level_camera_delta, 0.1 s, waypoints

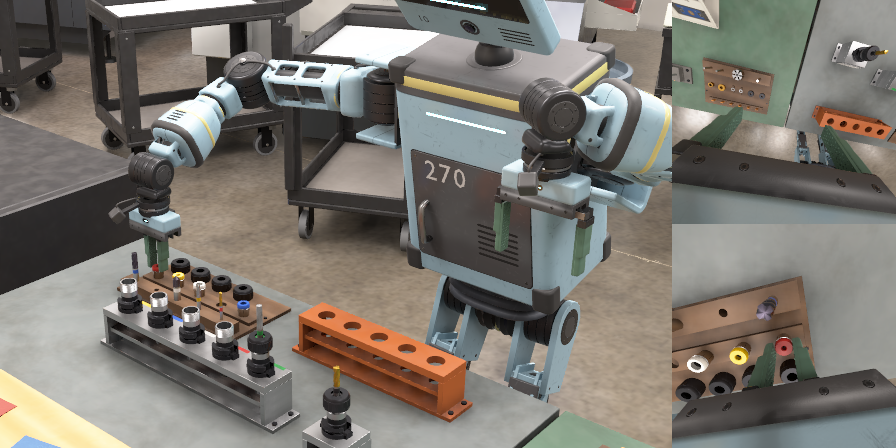R -374 973 2014, 0 100 1, -76 0 65, 24. L 284 620 1319, 0 100 0, -76 0 65, 110. Base. Camera 1021, 0 40 92, 100 0 0

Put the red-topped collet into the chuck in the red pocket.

R506431486500501500476 L500500500 B500500500
